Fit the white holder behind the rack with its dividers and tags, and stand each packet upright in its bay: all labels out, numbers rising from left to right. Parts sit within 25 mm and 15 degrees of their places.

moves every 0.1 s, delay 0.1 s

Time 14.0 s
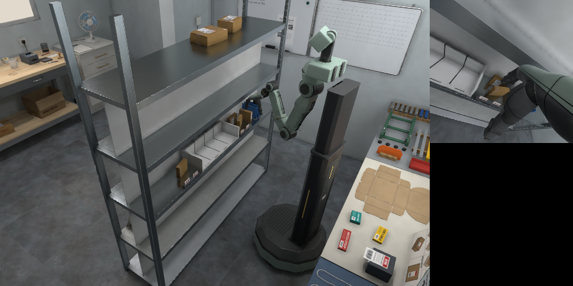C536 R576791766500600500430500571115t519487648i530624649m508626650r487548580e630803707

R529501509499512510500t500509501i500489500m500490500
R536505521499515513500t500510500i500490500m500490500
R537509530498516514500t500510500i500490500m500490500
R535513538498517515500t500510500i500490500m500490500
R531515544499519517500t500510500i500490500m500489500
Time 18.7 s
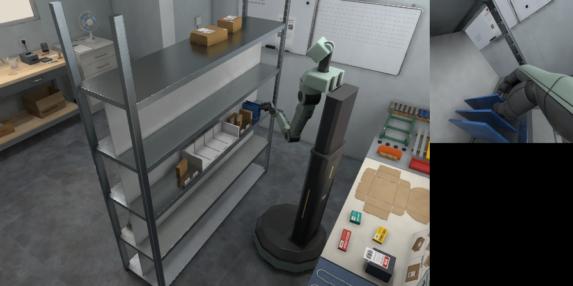C536 R603837858423537552556500583014t520540649i530573650m508573650r487549580e642817717

Rt500505500i500494500m500495500
Rt500505500i500494500m500495500
Rt499501500i500499500m500494500
Rt500506498i500497499m500498499r500500499
Rt501513495i499495497m500496497r500500497
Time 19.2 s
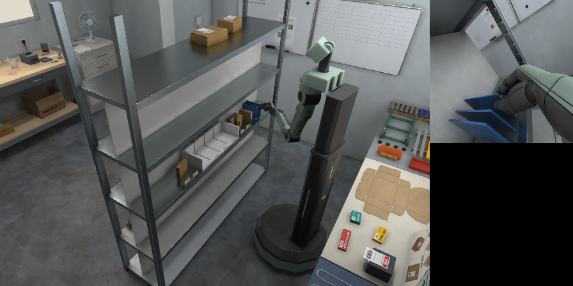C536 R603837858423537552556500583002t520545650i531566651m508566651r487549580e642817717

Rt502520492i498492496m499494495r500500496
Ri498491497m499492496r500500496
Rm499492496r500500497
Rt502517494i498490497r500500497
Rr500500497
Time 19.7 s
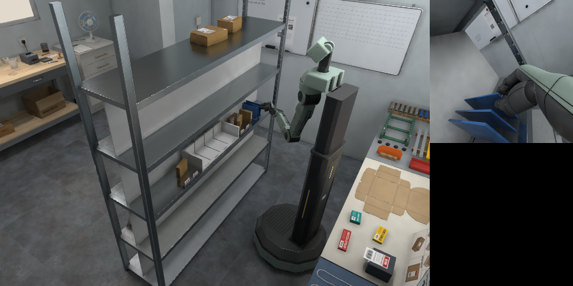C536 R603837858423537552556500583000t520547648i531566650m508566650r487549575e642817717

Rr500501497
Rr500501497
hold
R500494500r500501497
R500484500
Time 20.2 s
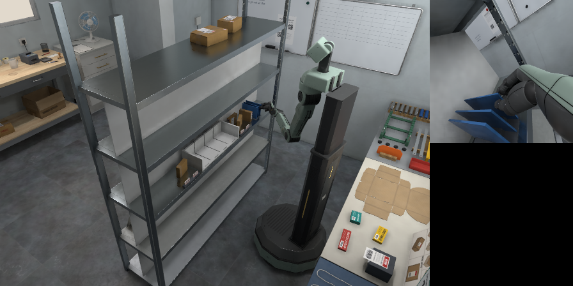C536 R603837858423537552556500583000t520547649i531565650m508566650r487550570e642817717

R500474500
R500468499r499501499
R499461496
R498453492501500499500
R496450483501500497500
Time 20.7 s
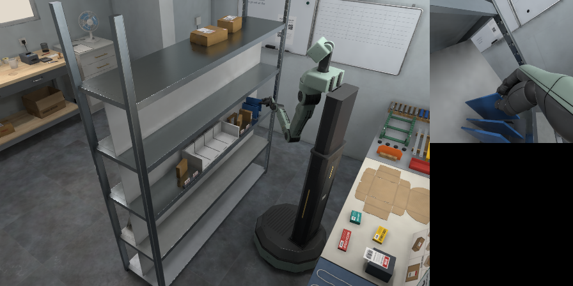C536 R603822857424537552556500583000t520547649i531565650m508565649r486551568e642817716

R494452472501499496500
R491458461501498495500
R488467452501498495500
R484476447500498495500
R482482445499498495500
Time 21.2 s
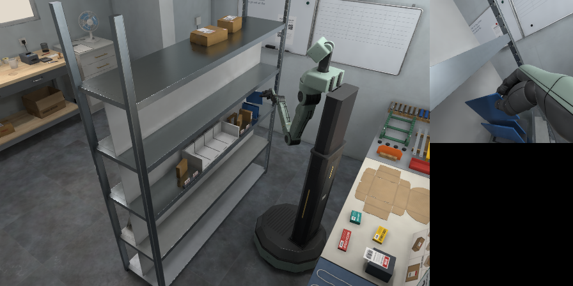C536 R599798840426543553556494583000t520547649i531565650m508565649r486552567e642819708

R479487446498497495500
R476490446498497495500
R473492447497497496500
R470495448496496497500
R468497451496496497500
